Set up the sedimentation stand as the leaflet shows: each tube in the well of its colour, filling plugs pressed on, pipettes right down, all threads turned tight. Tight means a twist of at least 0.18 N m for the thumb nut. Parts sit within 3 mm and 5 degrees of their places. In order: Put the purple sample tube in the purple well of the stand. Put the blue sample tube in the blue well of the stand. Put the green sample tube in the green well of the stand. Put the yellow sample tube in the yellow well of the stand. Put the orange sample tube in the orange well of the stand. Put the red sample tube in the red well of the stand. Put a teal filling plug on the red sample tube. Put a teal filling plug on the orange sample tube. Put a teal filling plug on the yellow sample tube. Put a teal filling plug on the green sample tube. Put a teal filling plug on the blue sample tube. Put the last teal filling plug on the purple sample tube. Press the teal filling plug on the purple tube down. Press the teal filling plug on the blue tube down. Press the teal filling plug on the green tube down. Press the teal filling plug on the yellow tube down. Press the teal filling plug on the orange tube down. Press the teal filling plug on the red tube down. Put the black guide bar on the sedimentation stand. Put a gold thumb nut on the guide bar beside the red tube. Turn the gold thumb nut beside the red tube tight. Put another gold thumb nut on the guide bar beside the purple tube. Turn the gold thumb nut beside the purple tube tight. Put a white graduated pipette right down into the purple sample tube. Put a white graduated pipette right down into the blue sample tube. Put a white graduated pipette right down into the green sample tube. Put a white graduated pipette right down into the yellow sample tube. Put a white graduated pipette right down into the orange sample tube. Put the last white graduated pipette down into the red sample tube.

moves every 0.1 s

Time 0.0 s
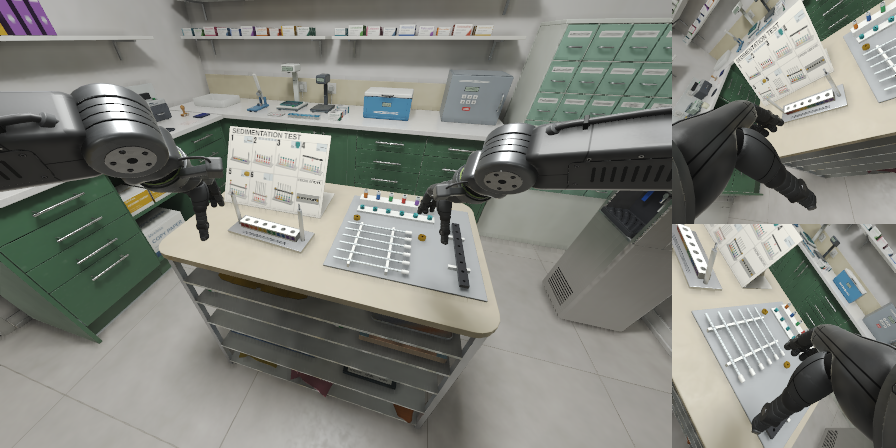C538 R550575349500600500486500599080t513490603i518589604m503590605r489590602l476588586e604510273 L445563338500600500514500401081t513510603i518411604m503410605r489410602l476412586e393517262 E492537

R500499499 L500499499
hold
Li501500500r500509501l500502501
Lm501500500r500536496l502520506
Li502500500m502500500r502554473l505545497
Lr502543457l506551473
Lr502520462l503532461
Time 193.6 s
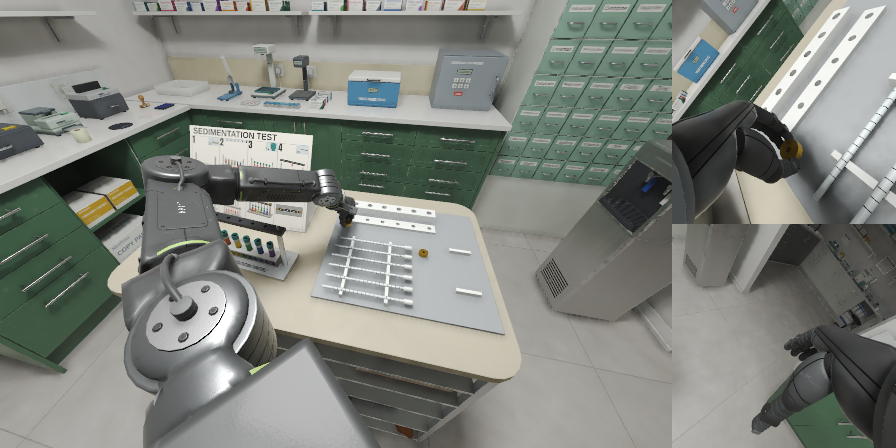C541 R624571214500600500599500513080t513490603i518589604m503590605r489590602l476588586e576511140 L508620394501600502452502412019t513475604i520443605m506444604r492467551l483467546e432557339 E554541

L481460496507493497500r500500498l500500498e474503481
L480465496507493497500e476505482
L484475496505494497500
L491485497r500499499l500499499
L496493498
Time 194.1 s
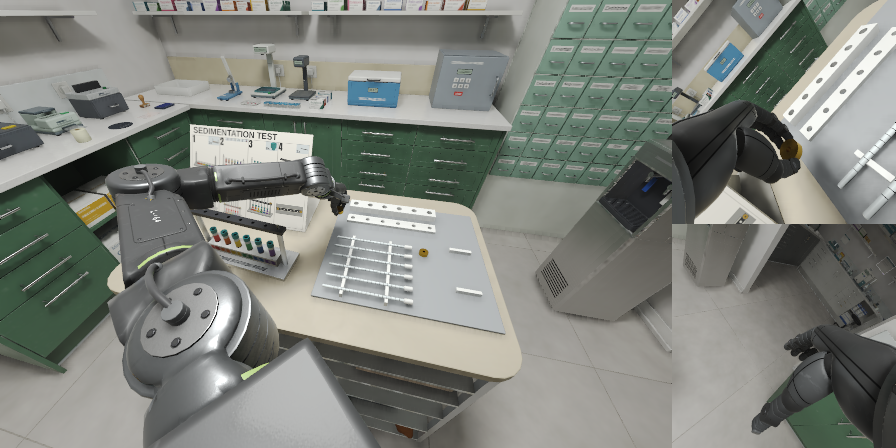C541 R624571214500600500599500513080t513490603i518589604m503590605r489590602l476588586e577511140 L502609393505599509460510409019t513475604i520443605m506444604r492466549l482467544e424557333 E554541

hold
Lr499499499l500499499
hold
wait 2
L499499499m499505499r500499499
L498499500e499496501
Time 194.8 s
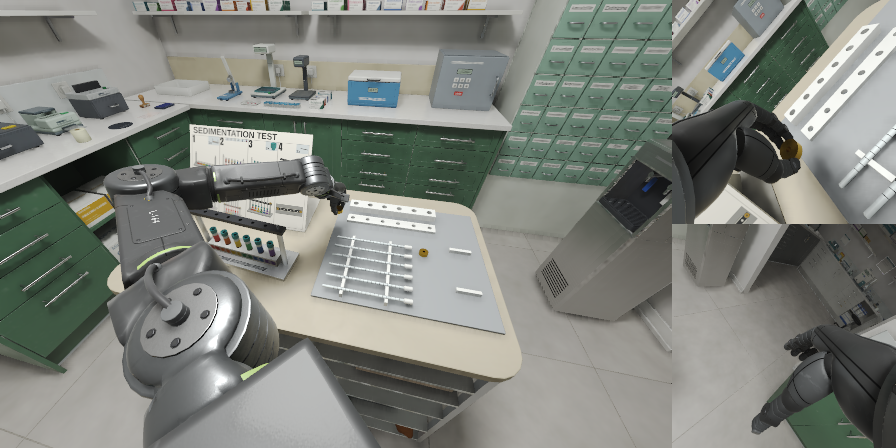C541 R624571214500600500599500513080t513490603i518589604m503590605r489590602l476588586e576511140 L502609393505599509460510409019t513475604i520443605m505444605r491465547l482465543e424557333 E554541

Le500493501
Re500498500 L498499500e501489501
Re500499502 Le502488502
hold
Re500500502 L501499498e503490502
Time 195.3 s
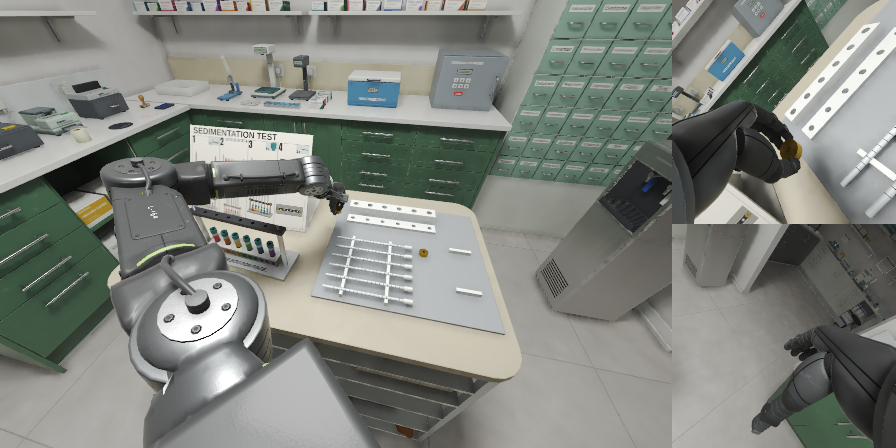C541 R624571214500600500599500513080t513490603i518589604m503590605r489590602l476588586e576511140 L501609393505599509460510409019t513475604i520443605m505445605r491464547l482465543e424554333 E554541

Le503490501
L501499498
hold
hold
L500499499
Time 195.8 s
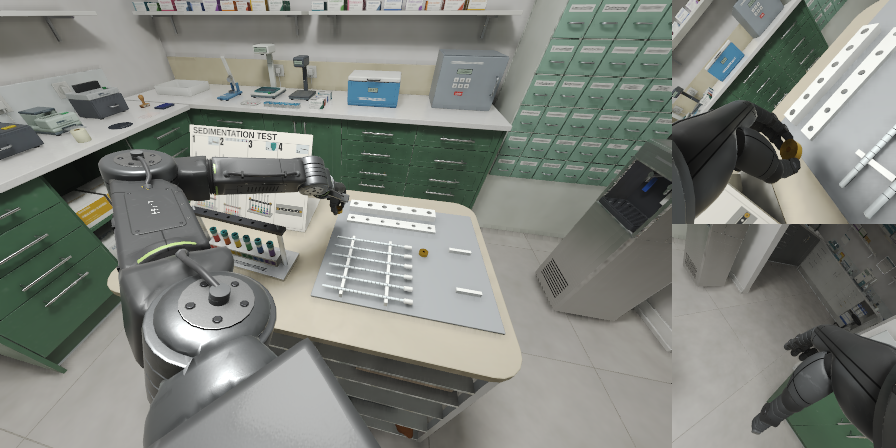C541 R624571214500600500599500513080t513490603i518589604m503590605r489590602l476588586e576511140 L502609393505599509460510409019t513475604i520443605m505445605r491464547l482465543e424552333 E554541

hold
hold
L497491499500499500500t500489496r500499500
L492483498500498500500
L481476496500493501500
L469473494499489501500
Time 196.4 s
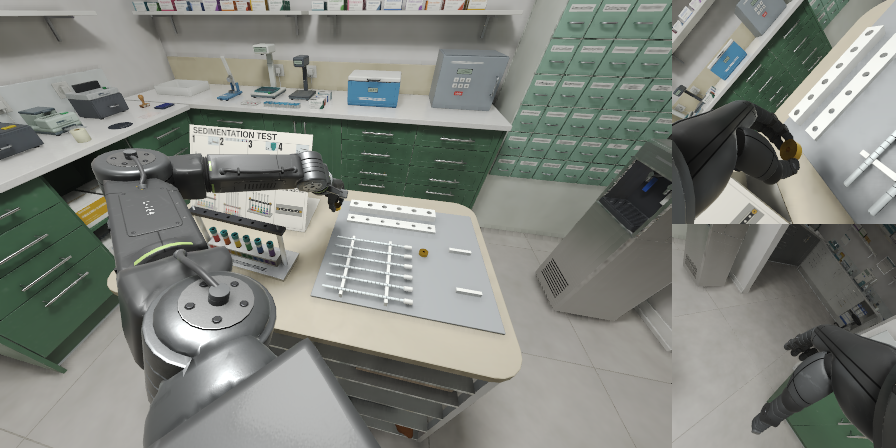C541 R624571214500600500599500513080t513490603i518589604m503590605r489590602l476588586e576511140 L500605393504599509462510408019t512475603i520443605m505444605r491464547l482465543e423551332 E554541

L455473493499484501500
L445473491498480500500
L438474491498477500500
L435475490498476500500e474487465
L434476490498476501500e475490464
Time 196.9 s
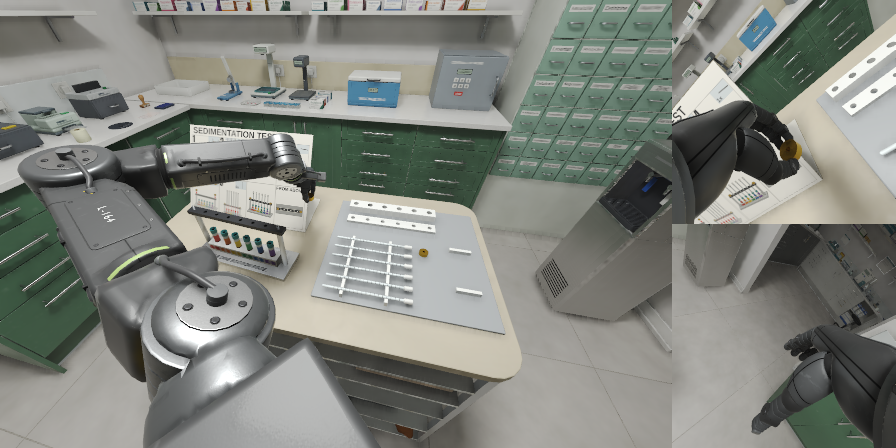C541 R624571214500600500599500513080t513490603i518589604m503590605r489590602l476588586e576511140 L479595390502600508487508401019t512475603i520443605m505444605r491464547l482465543e413545320 E554541

L434477490498476501500
L434480490497475501500
L434483489497475500500e485482466
L434486490497475500500e488478467
L434489490498476500500
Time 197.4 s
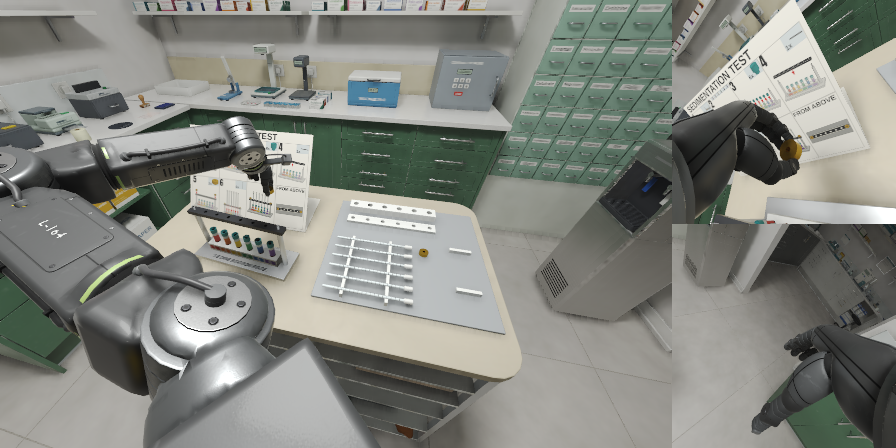C541 R624571214500600500599500513080t513490603i518589604m503590605r489590602l476588586e577511140 L453587386499600505521505402019t512475603i520443605m505444605r491464547l482465543e405539306 E554541

L434492490498476500500
L434495490498476500500
L434498490498476500500
L434499490498476500500
L437500490498477499500e499487483
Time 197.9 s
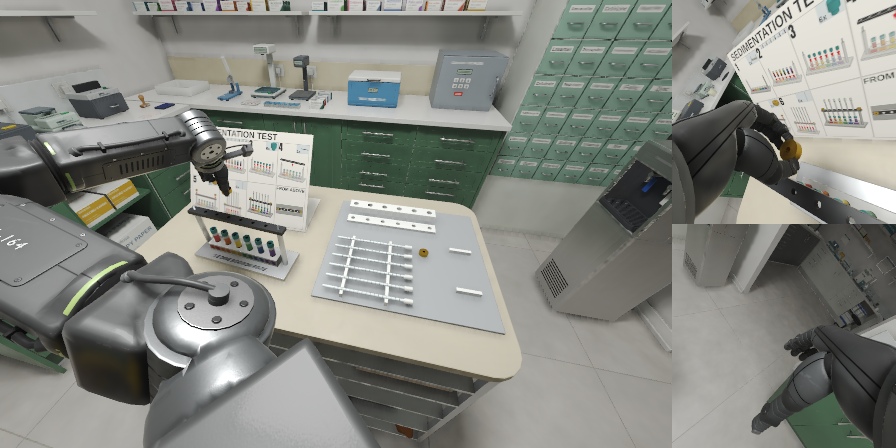C541 R624571214500600500599500513080t513490603i518589604m503590605r489590602l476588586e577511141 L427586383499600502551502414019t512475603i520443605m505444605r491464547l482465543e402535296 E554541

L441501491499478499500e501485486
L449504492499481500500
L459507494499484500500
L473510495
L485511497500494500500t502489497
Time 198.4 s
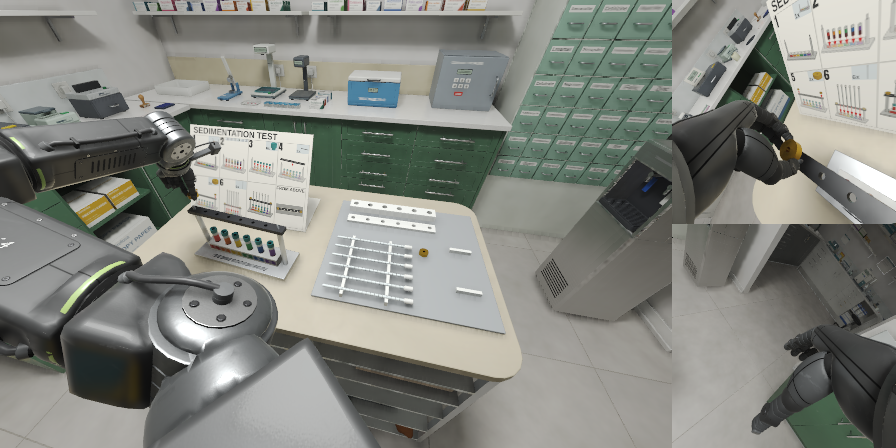C541 R624571214500600500599500513080t513490603i518589604m503590605r489590602l476588586e577511141 L408588380500600500571500430019t512475603i520443605m505444605r491464547l482465543e402531292 E554541

L493509498
hold
hold
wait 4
L501499500
hold
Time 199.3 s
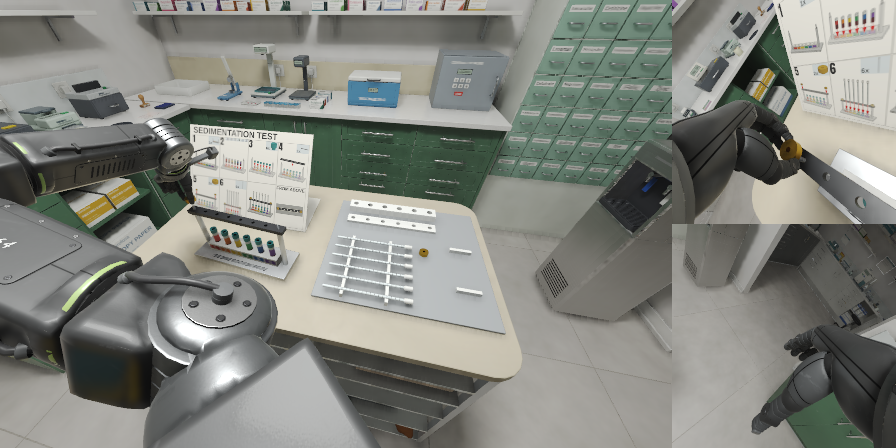C541 R624571214501600500599499513080t513490603i518589604m503590605r489590602l476588586e577511141 L406590380500600500572500431019t512475603i520443605m505445605r491464547l482465543e402532292 E554541

hold
hold
L501503497503500502500
L501505495506500504500
L501506495
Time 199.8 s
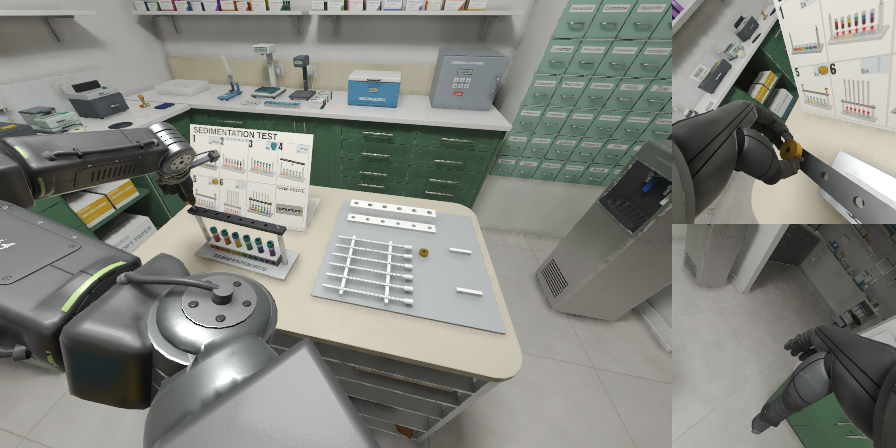C541 R624571214501600500599499513080t513490603i518589604m503590605r489590602l476588586e577511140 L406591379498600504573504431019t512475603i520443605m505445605r491464547l482465543e402532291 E554541

L501506496
L501506498
L501506499
L501506500
L500507500
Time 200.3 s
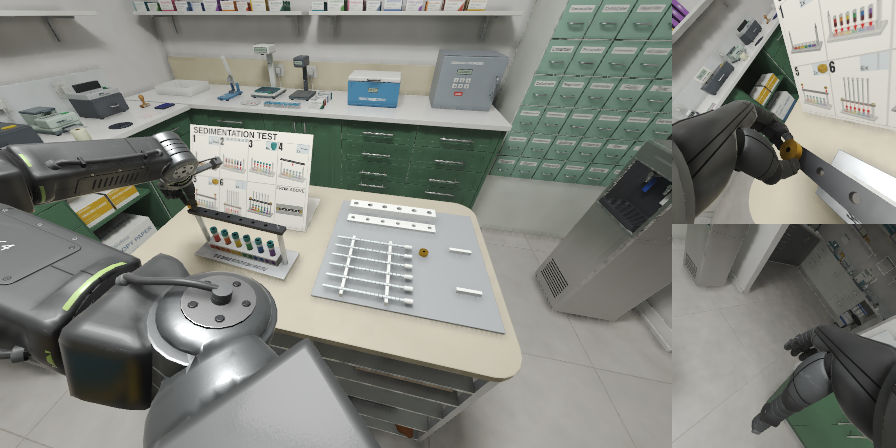C541 R624571214500600500599499513080t513490603i518589604m503590605r489590602l476588586e577511141 L406594379497600505572506431019t512475604i520443605m505445605r491464547l482465543e401532290 E554541

hold
L500503499
hold
L500502500
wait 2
L500501500500510500500
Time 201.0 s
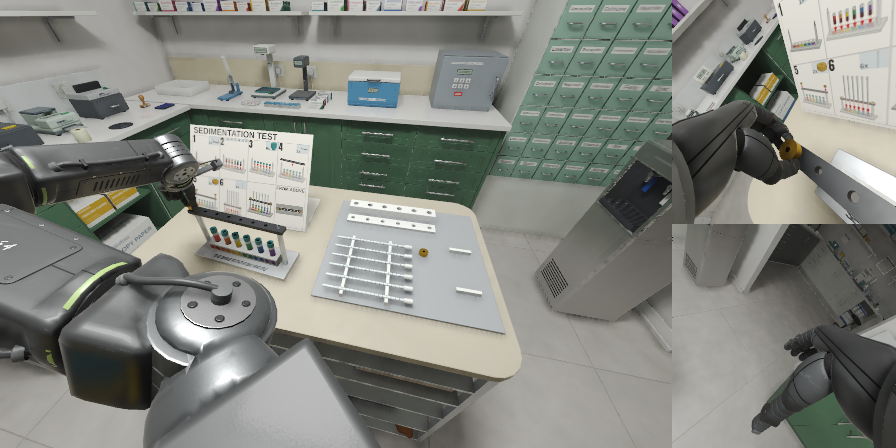C541 R624571214500600500599500513080t513490603i518589604m503590605r489590602l476588586e576511141 L406594379497600505572506431019t512475604i520443605m505445605r491464547l482465543e401533291 E554541

L500501500500521500500
L500502500500536500500t501490498
L499502499500547500500
L499502499500555500500e494508476
L499501499501558500500
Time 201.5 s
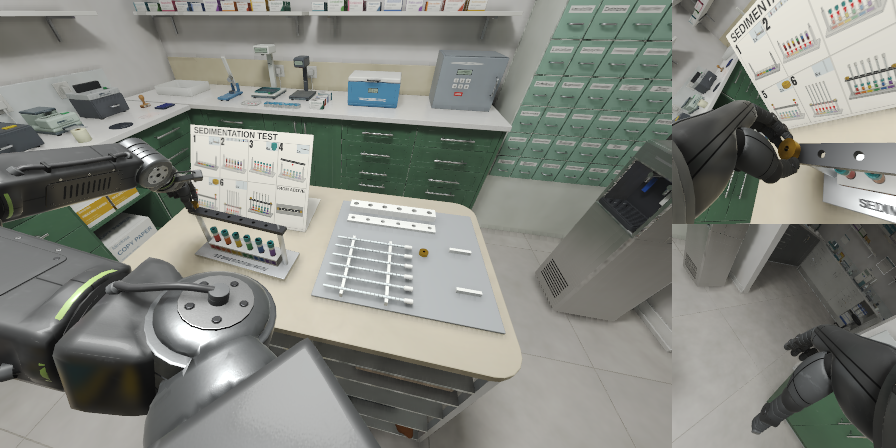C541 R624571214501600500599499513080t513490603i518589604m503590605r489590602l476588586e577511141 L406595379500600504526504404019t512474604i519442605m504444605r491464547l482465543e400533283 E554541

L498501500501560500500t501492498
L498501501502561499500m501506498
L499501501502563499500
L500501500502564498500
L501501500501565498500e507532545
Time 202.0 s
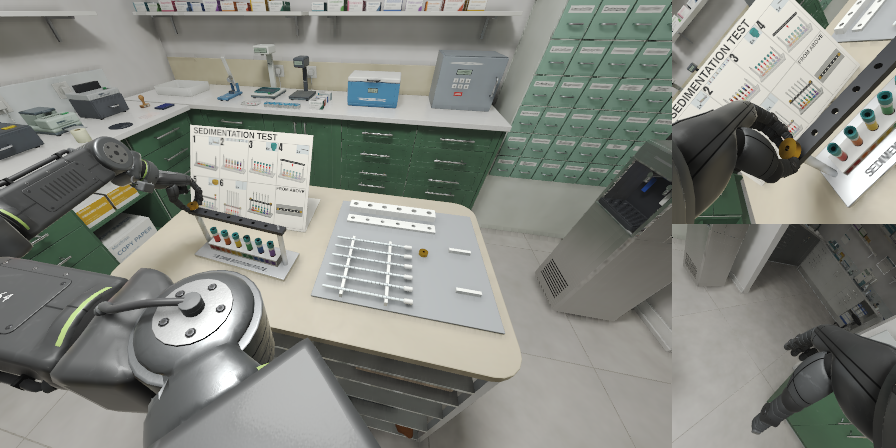C541 R624571214500600500599500513080t513490603i518589604m503590605r489590602l476588586e577511141 L405595379504600503446505416019t513474604i520442605m505444605r491464547l482465543e397552285 E554541

Re500501500 L501501500501563498500e512507553
L502501499501553498500e514488550
L502501499501541499500e515471543
L501501498500531499500e520454538
L500501498500522500500e523448536
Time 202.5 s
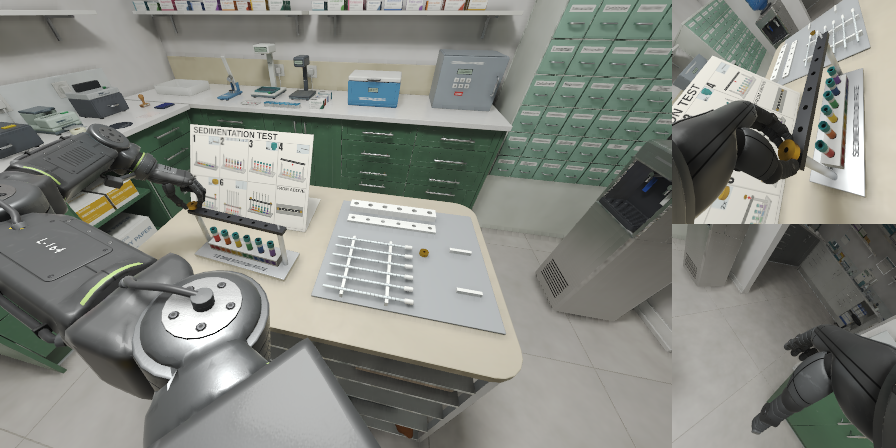C541 R624571214501600500599499513080t513490603i518589604m503590605r489590602l476588586e577511140 L406595379507600500407507464019t511476604i519443605m505444605r491464547l482465543e403548302 E554541

L500501498500513500500
hold
Lt504490498i500505499
hold
L499501498500501500500
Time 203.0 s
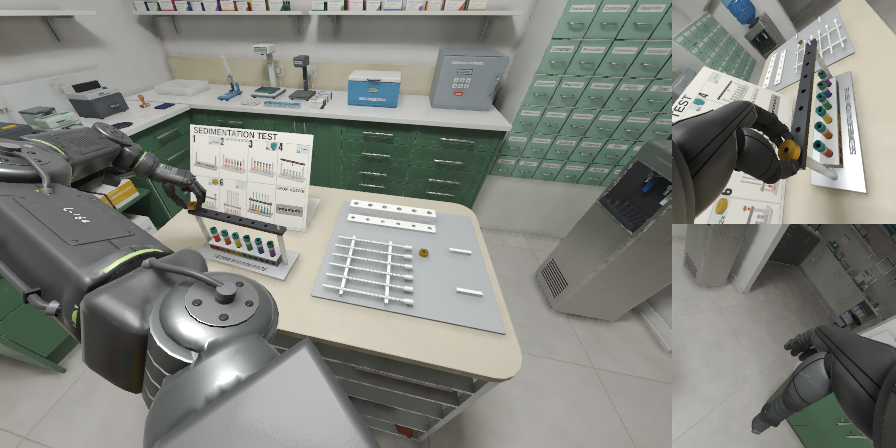C541 R624571214501600500599499513080t513490603i518589604m503590605r489590602l476588586e577511140 L406595379507600500404507472019t511476604i520443605m505444605r491464547l482465543e407538309 E554541

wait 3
Lt502494499i499504499m500503499
Lt500499500i500501500m500501500
Lt500501500i500499500m500499500
Lt500501500i500498500m500498500
L500500498t500502500i500498500m500498500
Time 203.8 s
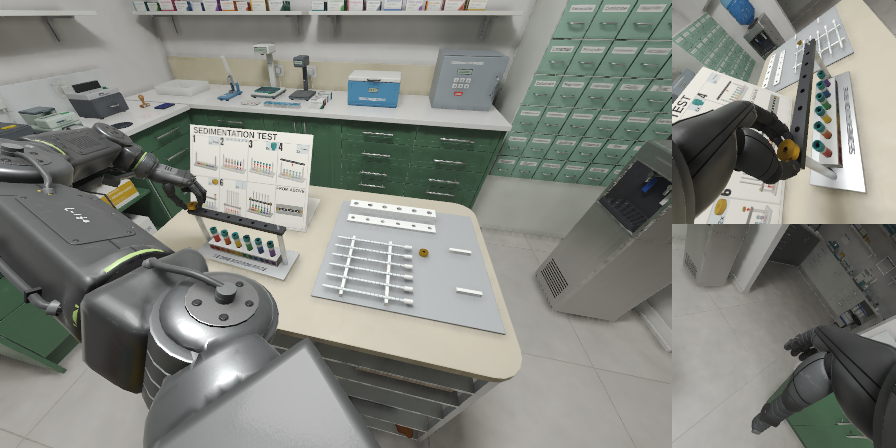C541 R624571214500600500599500513080t513490603i518589604m503590605r489590602l476588586e577511140 L406595379507600500404507472023t511477604i520442605m505442605r491464547l482465543e407539309 E554541

Lt500503500i500497500m500498500
Lt500504500i500497500m500497500
Li500499500
Lt501503500r500500501l500501502
Li500499500r500502505l500501504
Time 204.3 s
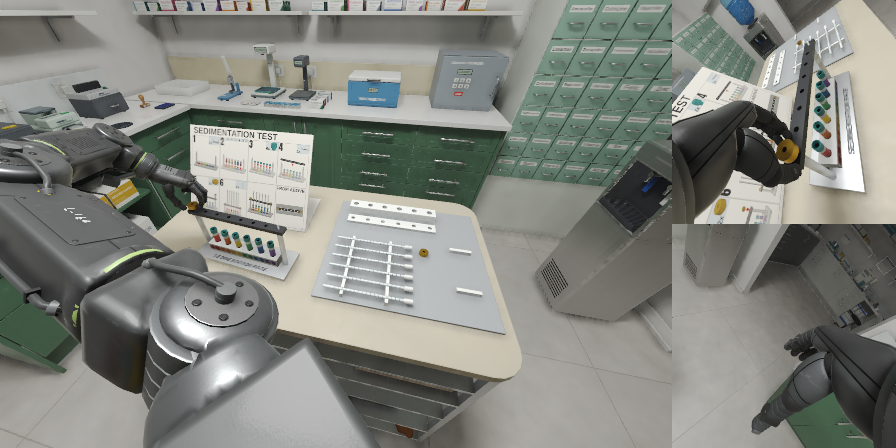C541 R624571214501600500599499513080t513490603i518589604m503590605r489590602l476588586e577511140 L406595379507600500404507472030t511482604i520439605m505439605r492464548l482466544e407539309 E554541

L500499499500495502500t501502500i500499500r500501503
L501498499499483505500t501501500r500502505e493490480
L501497499499468507500r500500503l501501503e487488464
L502497498499453506500e483491450
L501497498500441503500r500500502e486486447
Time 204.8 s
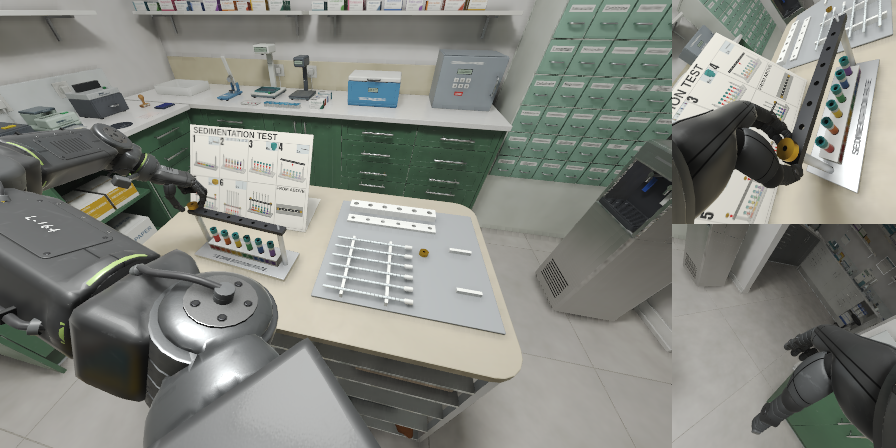C541 R624571214501600500599499513080t513490603i518589604m503590605r489590602l476588586e577511140 L406595379499600498420499440032t512483604i520438605m505439605r492465554l482467549e404535300 E554541

L502497499501433501500l500500501
L502497499502429500500l500500501
L502497499503429500500
L502498499503431500500r500500501e563413530
L502498499503435500500
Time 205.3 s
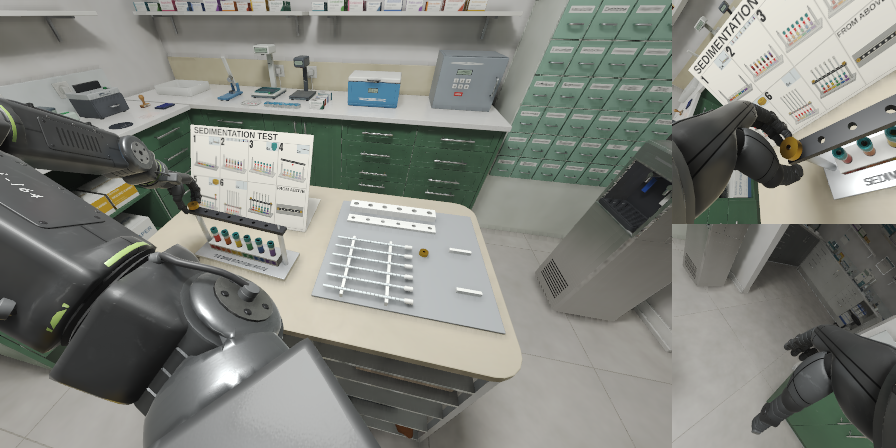C541 R624571214501600500599499513080t513490603i518589604m503590605r489590602l476588586e577511141 L406595379499600498503498400032t512483604i520438605m505438605r492466555l482467550e412513294 E554541

L503499500502438500500
L502500500502437500500
L501501500501434500500e620490578
L500502500501430501500e604510565
L500502500500427501500e574520549
